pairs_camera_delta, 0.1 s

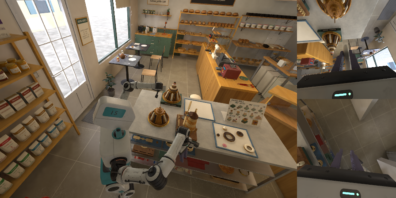R 252 428 894, 13 87 48, -72 42 -56, 32. L 103 -102 1288, 6 1 100, -99 -11 6, 23. Base. Camera 1202, 5 -77 -64

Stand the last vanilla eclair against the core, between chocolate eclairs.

R: position x=+0 y=+0 z=+0 | L: position x=+1 y=+14 z=+5 rotation rx=-1.0 ry=-0.3 rz=+0.3 grip=-3 | base forward=+0 left=+0 turn_left=+0.0
